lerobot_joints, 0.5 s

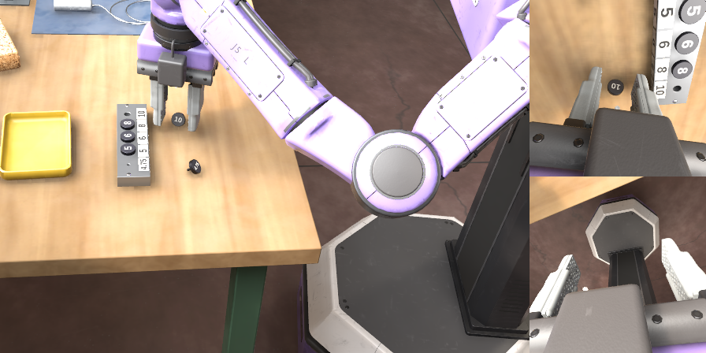R joints 132 25 78 111 97 102 -132, 358 -18 236, 0 0 -100, 0 -100 0, 94. L joints 43 31 144 99 -64 -153 -173, 516 202 23, 0 -1 -100, 99 -12 0, 36. Torso joints 614. Camera 446 984 616, -6 -75 -66, -99 -2 10
{"right_j1.pos": 132.4, "right_j2.pos": 25.3, "right_j3.pos": 78.2, "right_j4.pos": 111.2, "right_j5.pos": 96.7, "right_j6.pos": 101.6, "right_j7.pos": -131.6, "right_grip.pos": 100, "left_j1.pos": 42.5, "left_j2.pos": 31.4, "left_j3.pos": 144.3, "left_j4.pos": 99.4, "left_j5.pos": -63.9, "left_j6.pos": -153.2, "left_j7.pos": -172.9, "left_grip.pos": 38, "t1.pos": 613.7}

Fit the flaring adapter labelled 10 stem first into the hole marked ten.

{"right_j1.pos": 132.5, "right_j2.pos": 25.3, "right_j3.pos": 78.2, "right_j4.pos": 111.2, "right_j5.pos": 96.7, "right_j6.pos": 101.7, "right_j7.pos": -131.7, "right_grip.pos": 100, "left_j1.pos": 40.7, "left_j2.pos": 29.9, "left_j3.pos": 146.1, "left_j4.pos": 99.3, "left_j5.pos": -65.2, "left_j6.pos": -154.8, "left_j7.pos": -172.8, "left_grip.pos": 38, "t1.pos": 613.0}
